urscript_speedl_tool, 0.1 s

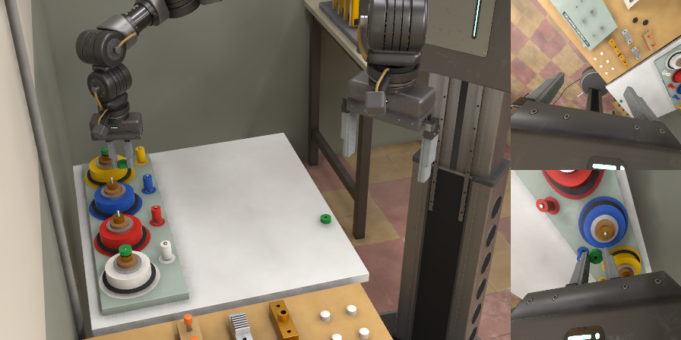R -333 917 1456, 1 100 1, -100 1 -1, 24. L 173 573 903, 0 100 0, -80 0 60, 110. Base. Camera 1041, -1 54 84, 100 3 0

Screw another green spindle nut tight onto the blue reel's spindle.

speedl(in_tool([0.051, 0.066, -0.009, -0.07, -0.01, -0.68]), a=5) # right
rq_move(227) # right
speedl(in_tool([0.000, 0.000, 0.000, 0.00, 0.00, 0.00]), a=5) # left
rq_move(0) # left
set_base([0.000, 0.000, 0.00])
